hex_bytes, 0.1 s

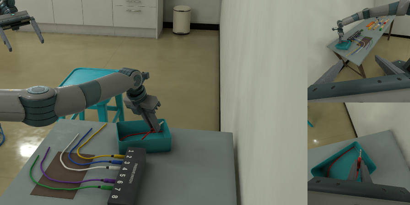R 9 754 1285, 35 90 27, 80 -13 -59, 12. L -544 524 1595, 50 54 -68, -83 9 -54, 128. Camera 830, 0 45 89, 100 -1 0

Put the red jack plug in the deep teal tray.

8047F285680A7E675CFF5800800800800800800000
